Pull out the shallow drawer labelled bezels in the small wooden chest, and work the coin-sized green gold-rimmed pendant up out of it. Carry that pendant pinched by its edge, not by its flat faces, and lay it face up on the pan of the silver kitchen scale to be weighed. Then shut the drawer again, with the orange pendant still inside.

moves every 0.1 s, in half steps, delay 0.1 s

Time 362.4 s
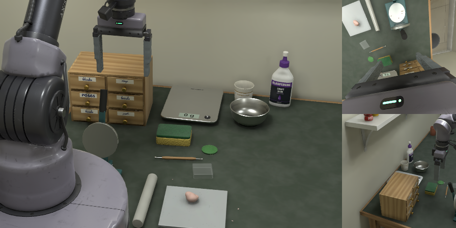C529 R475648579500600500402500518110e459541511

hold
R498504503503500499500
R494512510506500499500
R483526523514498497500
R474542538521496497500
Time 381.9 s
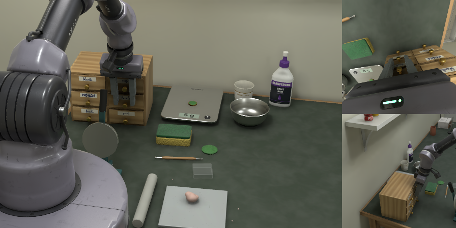C529 R473685608502598520401500511036e460570532

hold
R500496493501500498540
R499490483503500499540
R494476468502500501540
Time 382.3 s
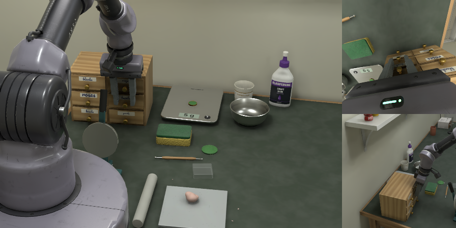C529 R473685607503598520401500511036e460568531

R492460460500500500540
R493444462500500500534
R492436467
R493442477
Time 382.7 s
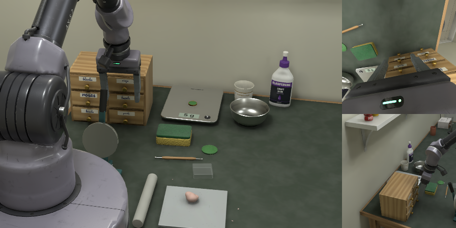C529 R472675599503597522401500511076e458555523

R494454487
R497468493
R498480496
hold
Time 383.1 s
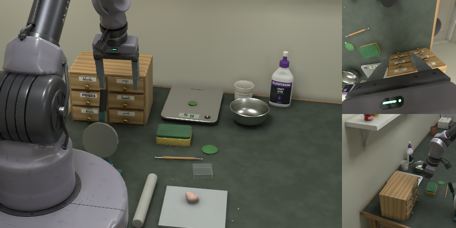C529 R471665596502598522401500511080e457550519

R500498500
hold
hold
hold
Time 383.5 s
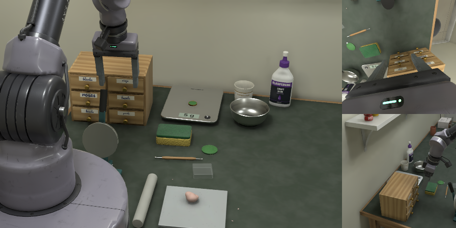C529 R471665596502598521401500511080e457550519

hold
hold
hold
hold
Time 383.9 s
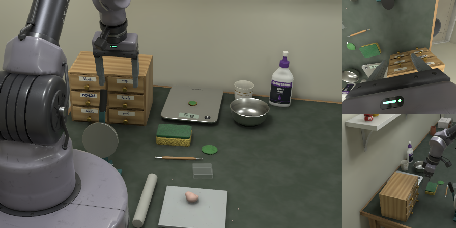C529 R471665596502598521401500511080e457550519

hold
hold
hold
hold
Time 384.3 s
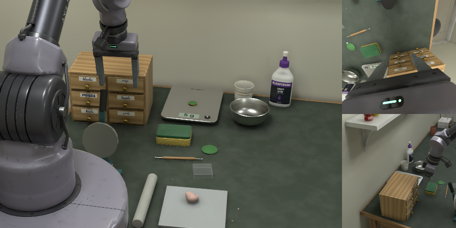C529 R471665596502598521401500511080e457550519

done
